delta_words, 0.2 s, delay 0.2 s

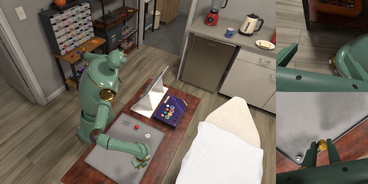R 47 1143 467, 0 100 0, 84 0 54, 24. L -193 1372 1478, 51 77 -39, -61 0 -80, 110. Base. Camera 1930, 2 71 71, 100 -3 0

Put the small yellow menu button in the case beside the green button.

R right 2 up 3 away 3 tipaway 0 close 23 L right 0 B500500500
